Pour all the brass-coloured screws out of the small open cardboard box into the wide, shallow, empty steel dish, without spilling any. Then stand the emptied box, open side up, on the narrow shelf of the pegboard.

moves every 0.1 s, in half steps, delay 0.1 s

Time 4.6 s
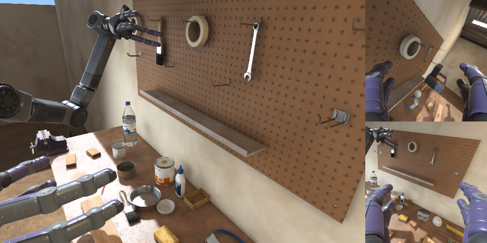C523 R457551318557507582581475447151t522413676i522587676m478587676r478413676e359633272 L462507495587507450458456420151t522588676i522412676m478412676r478588676e372599497

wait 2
Le481496507
Le472494510
Le472492510
Le473494509
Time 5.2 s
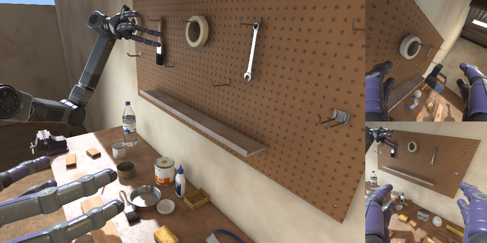C523 R457551318557507582581475447151t522413676i522587676m478587676r478413676e359633272 L462508495587507450458456420151t522588676i522412676m478412676r478588676e367597499

Le476494508
Le476492508
Lt500499500i500501500m500501500r500499500e476492508
L504504486502500501500t500491500i500509500m500509500r500491500
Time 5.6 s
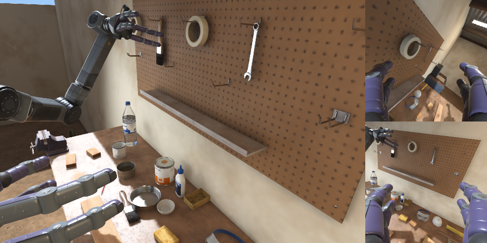C523 R457551318557507582581475447151t522413676i522587676m478587676r478413676e359633272 L462507495587507450458456420151t522588676i522412676m478412676r478588676e362596500

L511510464502500504500t500488500i500512500m500512500r500488500
L520518444504502505500t500489500i500511500m500511500r500489500
L527526429504502505500t500492500i500511500m500511500r500489500e489504498
L530534417503502507500t500495500i500511500m500511500r500489500
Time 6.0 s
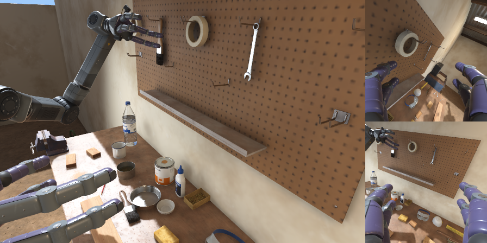C523 R457551319557507582581475447151t522413676i522587676m478587676r478413676e359633272 L466511486586511450459457420131t522575676i522425676m478425676r478575676e360596500

L531544408503504507500t500495500i500511500m500511500r500489500
L530554405500506507500t500494500i500511500m500511500r500489500
L530562405497506508500t500493500i500511500m500511500r500489500
L530566410493506507500t500492500i500511500m500511500r500489500
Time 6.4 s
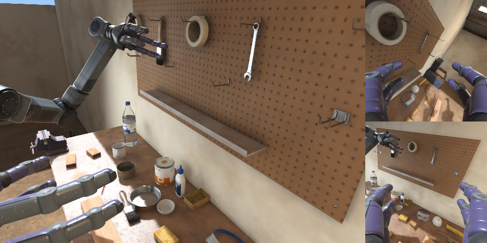C523 R457551318557507582581475447151t522413676i522587676m478587676r478413676e359633272 L472522465584516448459456420110t522568676i522438676m478438676r478562676e358600499

L529572414487508506500t500492500i500512500m500512500r500488500
L527580417481508507500t500491500i500512500m500512500r500488500e478538479
L525586424477506506500t500491500i500512500m500512500r500488500
L526590431470504507500t500491500i500512500m500512500r500488500
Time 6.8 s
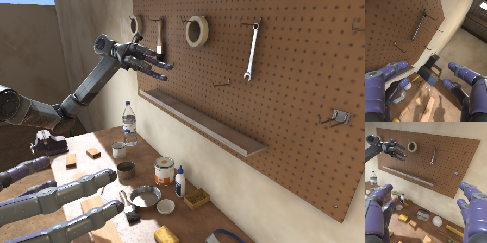C523 R458551318557507582581475447151t522413676i522587676m478587676r478413676e359633272 L479539446580515442458445428085t522557676i522452676m478452676r478548676e354608494

L524596437462502507500t500491500i500512500m500512500r500488500
L521600445457500508500t500489500i500512500m500512500r500488500e453560448
L518602454453496510500t500488500i500505500m500505500r500495500e445558441
L515598469450490511500t500488500i500505500m500505500r500495500e447564423
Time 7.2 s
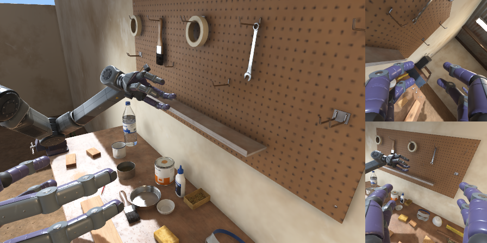C523 R458552318557507582581475447151t522413676i522587676m478587676r478413676e359633272 L484560432579502439462423448059t522545676i522466676m478466676r478534676e344622482

L512590482451486509500t500488500
L512586493453484510500t500495498i500512497m500512497r500488497
L512582500454482513500t500496500i500501500m500501500r500499500
L512580508454480513500t500498500
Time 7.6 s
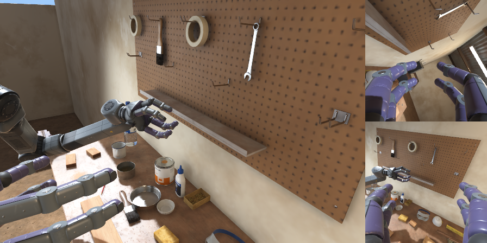C523 R457551318557507582581475447151t522413676i522587676m478587676r478413676e359633272 L487579429586487451473406478040t522533675i522473675m478473675r478527675e333634462

L509578515456478512500
L509576520456476512500
L508574522456476512500
L508576524457474515500
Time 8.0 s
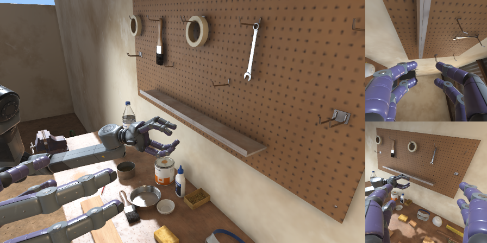C523 R457551318557507582581475447151t522413676i522587676m478587676r478413676e359633272 L490597433594482472484402508042t522531676i522470676m478470676r478530676e326640441

L509578527457474515500
L509578530458474513500
L510578528457474515500
L512578526457474515500
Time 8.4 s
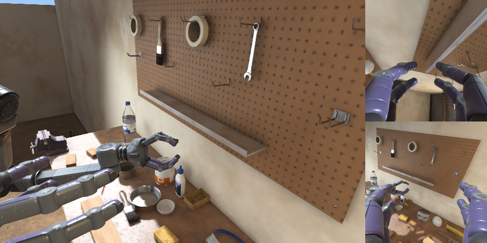C523 R457551318557507582581475447151t522413676i522587676m478587676r478413676e359633272 L492614440599488496490408538042t522531676i522470676m478470676r478530676e323641427

L513580528457474515500
L517580525457476515500
L521580523457476515500
L524580522458474513500
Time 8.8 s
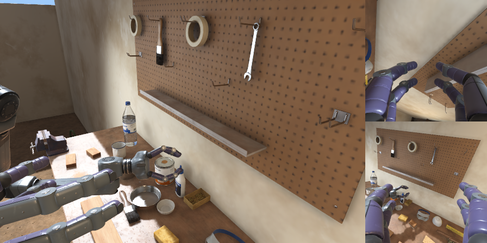C523 R457551318557507582581475447151t522413676i522587676m478587676r478413676e359633272 L495632447599501516490425565042t522531676i522470676m478470676r478530676e326642427

L527578520456474512500
L532576516455476514500
L535574516457476515500
L536572518457474515500
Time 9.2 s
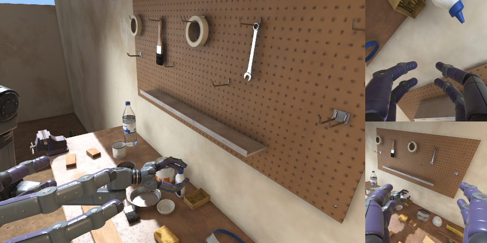C523 R457552318557507582581475447151t522413676i522587676m478587676r478413676e359633272 L502650452593519531482449584042t522531676i522470676m478470676r478530676e337645421

L536570518457472515500
L537564519460472515500
L539558518460470514500
L537552519461468516500
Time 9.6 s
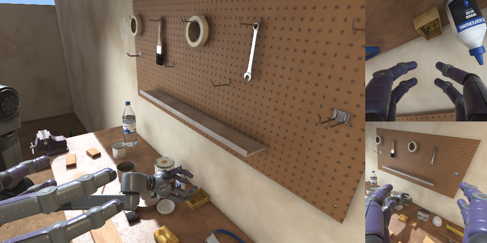C523 R457551318557507582581475447151t522413676i522587676m478587676r478413676e359633272 L510666457583539541467475591042t522531676i522470676m478470676r478530676e353646413

L535546520463470517500
L528536523467472514500
L523526520472474513500
L516518515479478510500
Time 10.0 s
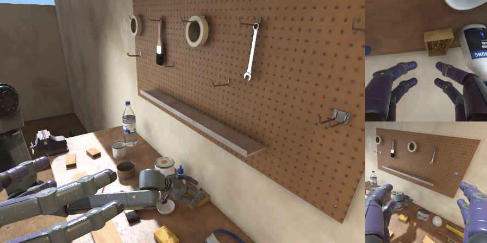C523 R458552318557507582581475447151t522413676i522587676m478587676r478413676e359633272 L517677461568559544449495586042t522531676i522470676m478470676r478530676e370643408

L511512512485484509500
L506506509491490506500
hold
hold
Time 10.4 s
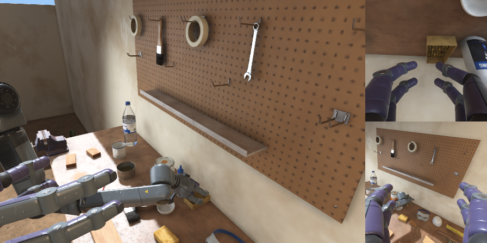C523 R458552318557507582581475447151t522413676i522587676m478587676r478413676e359633272 L519680464559567545440500580042t522531676i522470676m478470676r478530676e377641407

L500500500500500500500
L500500500t500499500i500501500m500501500r500499500
L503502502t500495500i500505500m500505500r500495500
L509508508
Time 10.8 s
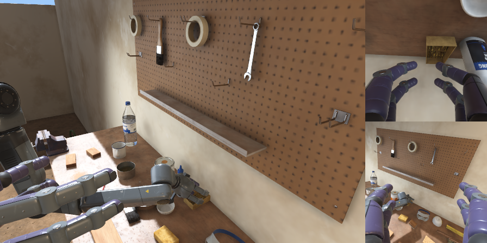C523 R457551318557507582581475447151t522413676i522587676m478587676r478413676e359633272 L519680464559567545440500580041t522530676i522470676m478470676r478530676e377641407

L514516511t500495500i500505500m500505500r500495500
L517522514t500495500i500505500m500505500r500495500
L517528514t500495500i500505500m500505500r500495500
L517530514t500495500i500505500m500505500r500495500
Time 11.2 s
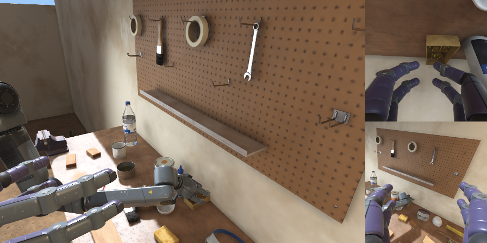C523 R457551318557507582581475447151t522413676i522587676m478587676r478413676e359633272 L522684466559567545440500580028t522523676i522476676m478476676r478524676e381640410

L514528511t500495500i500505500m500505500r500495500
L509526508t500495500i500505500m500505500r500495500
L504522505t500495500i500505500m500505500r500495500
L503518502t500495500i500505500m500505500r500495500
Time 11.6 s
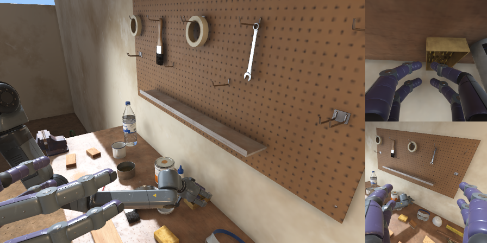C523 R458551318557507582581475447151t522413676i522587676m478587676r478413676e359633272 L525690469559567545440500580016t522517676i522482676m478482676r478518676e383639413

L502510501t500495500i500505500m500505500r500494500
L500504500t500495500i500506500m500506500r500494500
Lt500495500i500506500m500506500r500494500
L500500500t500495500i500506500m500506500r500494500
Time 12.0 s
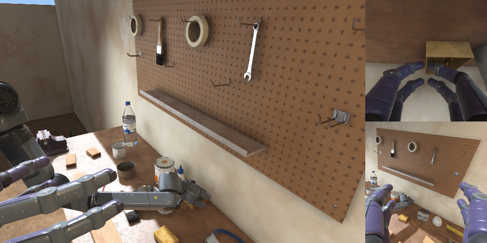C523 R457551318557507582581475447151t522413676i522587676m478587676r478413676e359633272 L526692469559567545440500580003t522511676i522488676m478488676r478511676e384639413

L500500500500498500500t500499500i500502499m500502499r500498499
Lt500491495i500514493m500513493r500487493
Lt500483491i500526486m500525486r500475486
Lt500478487i500533480m500532481r500468481
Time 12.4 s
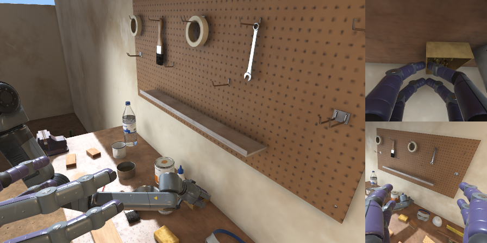C523 R457551318557507582581475447151t522413676i522587676m478587676r478413676e359633272 L526692469559567545439500579000t522508675i522491675m478493675r478507675e384639413

L499490497t500479488i500532481m500530482r500470482
L499474494498502499500m500530482r500470482
L495460492
L493452488
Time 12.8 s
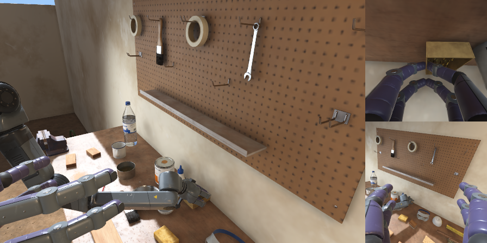C523 R458552318557507582581475447151t522413676i522587676m478587676r478413676e359633272 L525689468560567544440501580000t522507675i522492675m478493674r478506674e383639412

L488446482
L477442476e485502471
L466444471502506501500
L456448472502514501500
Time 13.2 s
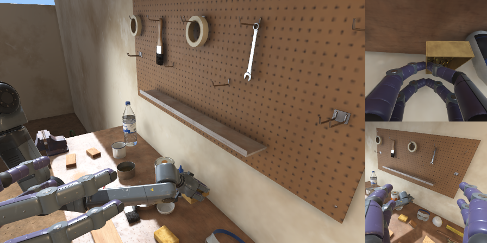C523 R458552318557507582581475447151t522413676i522587676m478587676r478413676e359633272 L522676463560567544441501580000t522507675i522492675m478493674r478506674e378640407

L454462475500522500500
L459478483499530502500
L464488489499534502500
L468490491500534500500
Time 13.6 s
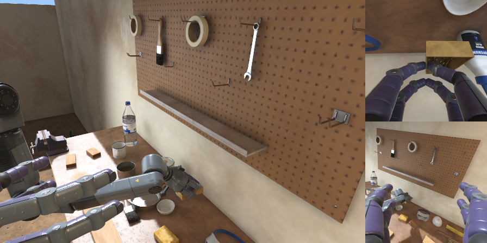C523 R457551318556507582581475447151t522413676i522587676m478587676r478413676e359633272 L512669458567567532457500590000t522507675i522492675m478493674r478506674e366644409

L467494493500534500500
L467494493500534500500
L466494494500534500500
L466496494500534500500e456504553
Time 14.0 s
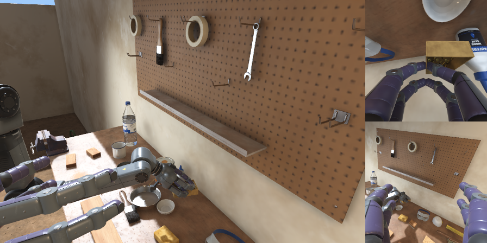C523 R457551318557507582581475447151t522413676i522587676m478587676r478413676e359633272 L505667455573567514481500598000t522507675i522492675m478493674r478506674e355646419

L464498496499534502500e457500556
L462500497499536502500e455496562
L459500497498534499500
L456500498498532499500
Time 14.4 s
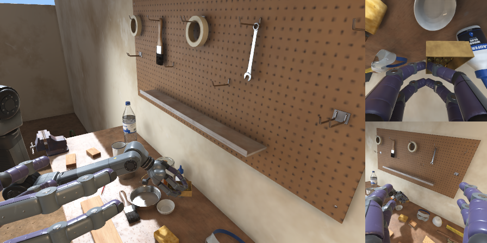C523 R458552318557507582581475447151t522413676i522587676m478587676r478413676e359633272 L497667454574567495507500600000t522507675i522492675m478493674r478506674e345645431

L452498500500530500500
L451498499499528502500
L450500501499522502500e458486532
L451502502500518500500e458488518
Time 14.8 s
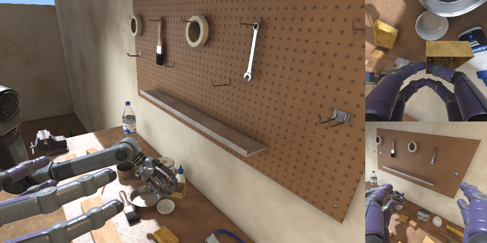C523 R457551318557507582581475447151t522413676i522587676m478587676r478413676e359633272 L486667453571567480527500596000t522507675i522492675m478493674r478506674e335642441

L456500502500512500500
L463500502
L477500502
L492500502500502500500
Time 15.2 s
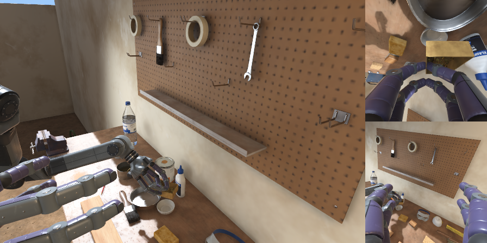C523 R457551318557507582581475447151t522413676i522587676m478587676r478413676e359633272 L477667453570567475534500594000t522507675i522492675m478493674r478506674e327640442

hold
L500502500
hold
L499498497496496502500
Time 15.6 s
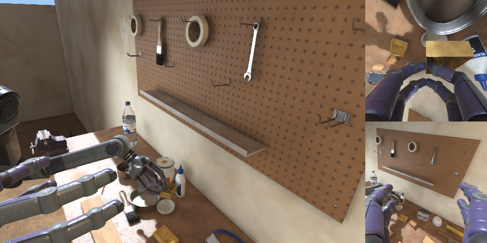C523 R458552318557507582581475447151t522413676i522587676m478587676r478413676e359633272 L476667453570567474535500594000t522507675i522492675m478493674r478506674e327640443

L502494497491492503500
L503490495485488505500
L502490494481484507500
L502488494478480508500
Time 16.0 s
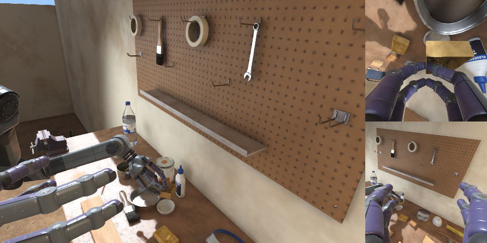C523 R457551318557507582581475447151t522413676i522587676m478587676r478413676e359633272 L477666452570567473527509596000t522507675i522492675m478493674r478506674e329641439

L496486495475478510500e513510465
L489488498474478512500e511508464
L487490499474480512500e508506469
L483496501474480512500
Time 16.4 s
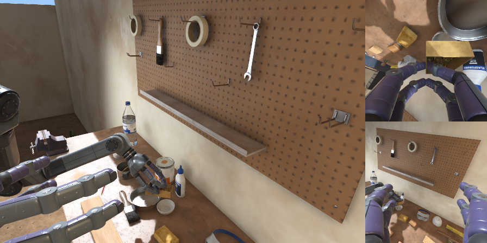C523 R457551318557507582581475447151t522413676i522587676m478587676r478413676e359633272 L475663451569567472510530595000t522507675i522492675m478493674r478506674e331643432

L482498503474480512500
L481502504474480512500
L477506506472480513500
L477506509472480513500
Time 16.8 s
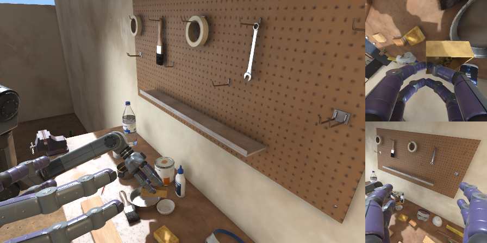C523 R457551318557507582581475447151t522413676i522587676m478587676r478413676e359633272 L471663452568567469492549587000t522507675i522492675m478493674r478506674e331643427

L477508509472480513500
L478510512474480514500e508504477
L480510513474480514500
L486508515474480514500
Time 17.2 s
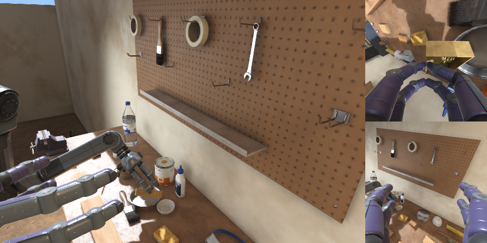C523 R457551318557507582581475447151t522413676i522587676m478587676r478413676e359633272 L466665454566567465473564572000t522507675i522492675m478493674r478506674e332644421

L487506516474478514500
L492504516476478515500
L495500516476478515500
L501498517477478514500
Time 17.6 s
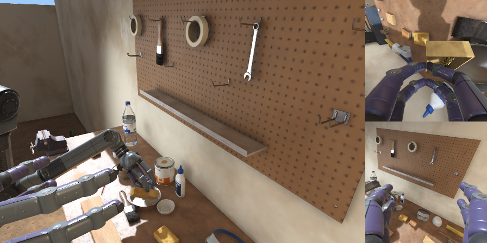C523 R457551318557507582581475447151t522413676i522587676m478587676r478413676e359633272 L464666457565567463455572552000t522507675i522492675m478493674r478506674e336645419

L505500518477478514500
L508500517475476513500
L510502518475476510500e531502485
L507504519473478504500
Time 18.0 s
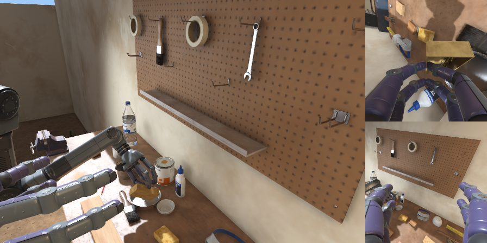C523 R457551318557507582581475447151t522413676i522587676m478587676r478413676e359633272 L465666461565566462440575528000t522507675i522492675m478493674r478506674e342645417

L504504519471480500500
L500506522471480498500
L498508522470482495500
L496512521469484492500
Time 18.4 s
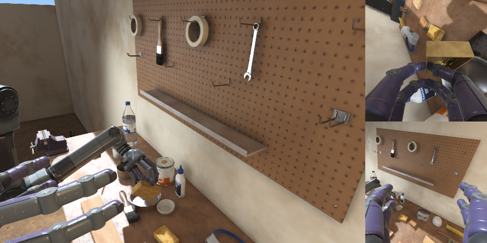C523 R457551318557507582581475447151t522413676i522587676m478587676r478413676e359633272 L466667466571557459438578501000t522507675i522492675m478493674r478506674e346645414

L496512521468486491500
L495510523468488491500
L495508523467488493500
L495508523467488493500e523500498
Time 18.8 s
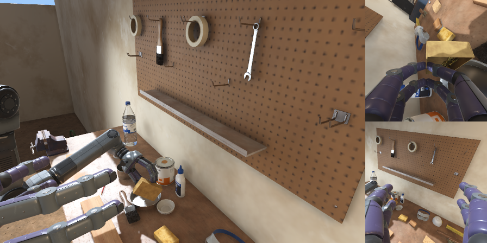C523 R457551318557507582581475447151t522413676i522587676m478587676r478413676e359633272 L465669470579541454444579474000t522507675i522492675m478493674r478506674e349645414

L493508522467490493500
L494510520465492492500
L495510523464492493500
L495508523464494496500
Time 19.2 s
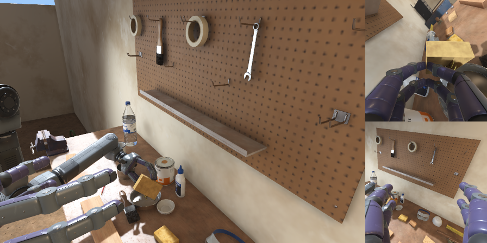C523 R457551318557507582581475447151t522413676i522587676m478587676r478413676e359633272 L464671475584524451451571450000t522507675i522492675m478493674r478506674e354646415

L496510521466494497500
L499510521468496501500
L499510516471498505500
L500510512477498506500
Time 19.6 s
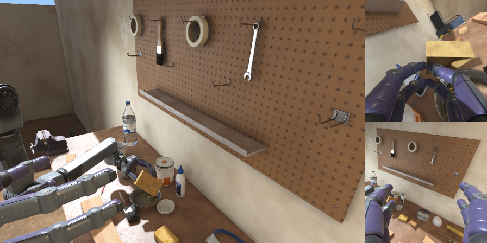C523 R457551318557507582581475447151t522413676i522587676m478587676r478413676e359633272 L464672480586511450453556431000t522507675i522492675m478493674r478506674e357646419

L502508508481498507500
L501504506488498504500
hold
hold
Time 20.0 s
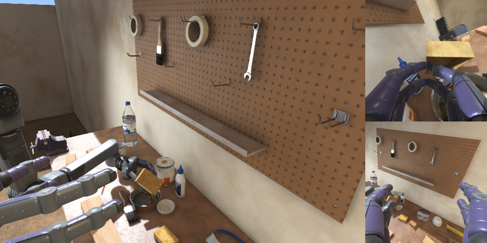C523 R457551318557507582581475447151t522413676i522587676m478587676r478413676e359633272 L464674481586507450452545425000t522507675i522492675m478493674r478506674e358646420

L499498497
L496490495507500497500
L490480494516502494500
L487470491523502491500
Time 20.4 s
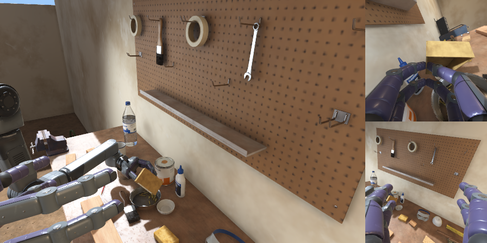C523 R458551318557507582581475447151t522413676i522587676m478587676r478413676e359633272 L463672481586508450453549426000t522507675i522492675m478493674r478506674e357646419

L486462489528504490500e489500481
L485452483535506489500e486500481
L486446481540508490500e479500484
L486442481543512492500e478500493
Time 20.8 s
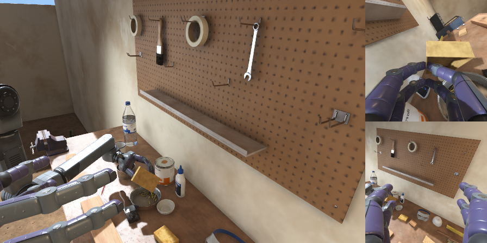C523 R457551318557507582581475447151t522413676i522587676m478587676r478413676e359633272 L460663478585514450455568442000t522507675i522492675m478493674r478506674e353646415

L489440481544514495500
L493438481545514496500
L495440482544516498500
L496440481542518498500
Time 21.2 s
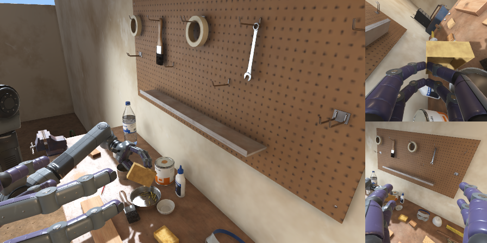C523 R457551318557507582581475447151t522413676i522587676m478587676r478413676e359633272 L458650473581529449454585475000t522507675i522492675m478493674r478506674e348646416

L497440482542520498500
L500442481542522498500
L500442481542524498500
L504440483540524497500e482496572
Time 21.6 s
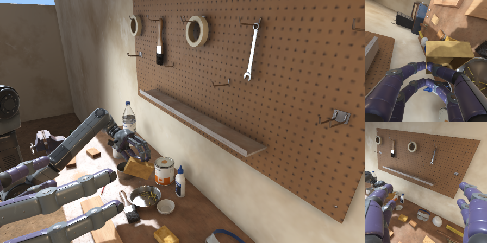C523 R457551318557507582581475447151t522413676i522587676m478587676r478413676e359633272 L457637469573545449454588511000t522507675i522492675m478493674r478506674e345646425

L506442483537526498500e477490587
L506442483535528497500e477480602
L507440481535530494500e488476599
L509442482534532491500e503472592
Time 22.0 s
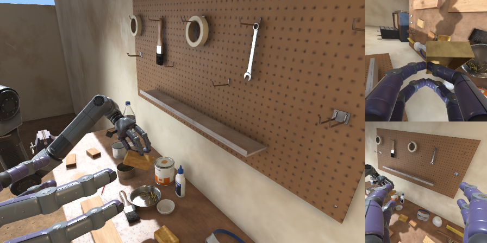C523 R457551318557507582581475447151t522413676i522587676m478587676r478413676e359633272 L458625465564559450461580545000t522507675i522492675m478493674r478506674e341642446

L511442483533534490500e505464596
L514442483529534488500e515462588
L515442484528534487500e517460580
L519442486525534483500e518456576
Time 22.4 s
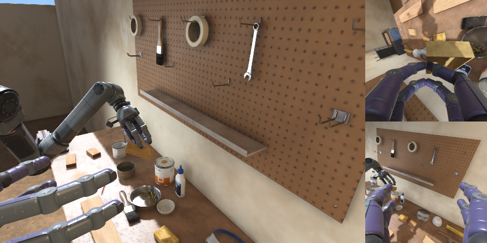C523 R457552318557507582581475447151t522413676i522587676m478587676r478413676e359633272 L460612461556566450483568572000t522507675i522492675m478493674r478506674e344633466

L518444488523536479500e526464560
L518446488521536478500e537472543
L522446488520536477500
L525448487520536477500
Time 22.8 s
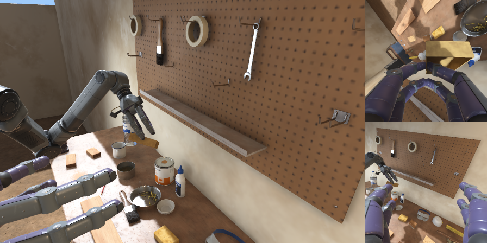C523 R457551318557507582581475447151t522413676i522587676m478587676r478413676e359633272 L464600458552568448514553583000t522507675i522492675m478493674r478506674e351626478

L526450488520536477500
L527452491520536477500
L528452494520534477500
L529456495520534477500
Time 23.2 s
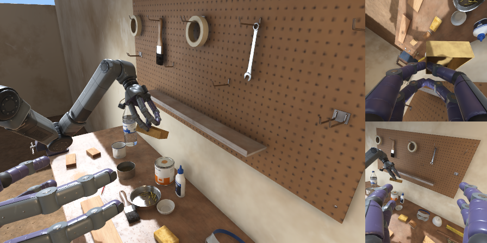C523 R457551318557507582581475447151t522413676i522587676m478587676r478413676e359633272 L470589456548567444546535582000t522507675i522492675m478493674r478506674e361618485

L532456495521536475500
L540454497519536474500
L549452501516534475500
L563452505513530480500
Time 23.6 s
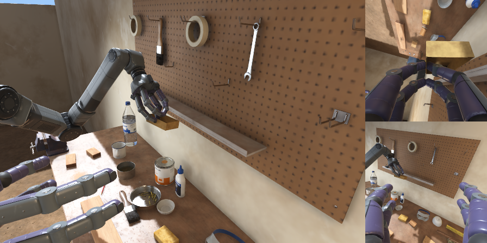C523 R457551318557507582581475447151t522413676i522587676m478587676r478413676e359633272 L479578455545567441572512569000t522507675i522492675m478493674r478506674e372607492

L574454510510524485500
L575466517506514490500
L565478521
L550488518499500497500
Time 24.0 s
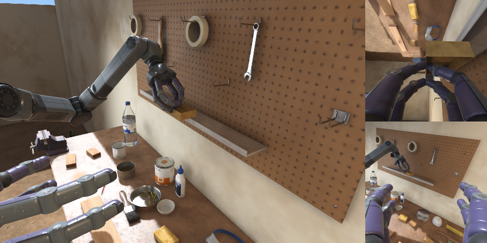C523 R458552318557507582581475446151t522413676i522587676m478587676r478413676e359633272 L494570458541568439583501556000t522507675i522492675m478493674r478506674e381589498

L536494514
L521500509
hold
hold
